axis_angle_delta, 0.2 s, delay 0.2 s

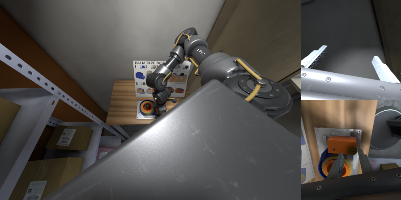R 308 -260 105, 3 -2 -100, -94 33 -3, 35. L 425 -269 1018, 45 -89 -2, -72 -35 -60, 110. Base. Head -36 60. Camera 104 -41 750, 41 -29 -87, -59 -81 0

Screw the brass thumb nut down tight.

right position: 2.2 0.6 3.8; rotation: -0.37 -0.11 0.92 34.5; gripper: 8.0
left position: 0.0 0.2 0.0
base: 0.0 0.0 0.0
